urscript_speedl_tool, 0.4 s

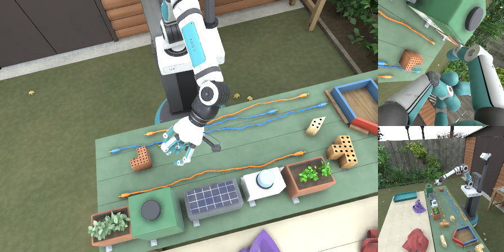R -121 734 291, -55 72 -42, -82 -56 12, 41, tips 0 30 95, 27 -9 146, 16 22 108, -17 24 147, 16 4 113. Base. Camera 1028, -9 88 47, 100 10 0

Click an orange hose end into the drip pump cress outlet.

speedl(in_tool([-0.031, -0.042, 0.053, 0.00, 0.00, 0.00]), a=5)
rq_move(191)
set_thumb([0.000, 0.000, 0.000])
set_index([0.000, 0.000, 0.000])
set_middle([0.000, 0.000, 0.000])
set_ring([0.000, 0.000, 0.000])
set_little([0.000, 0.000, 0.000])
set_base([0.000, 0.000, 0.000])
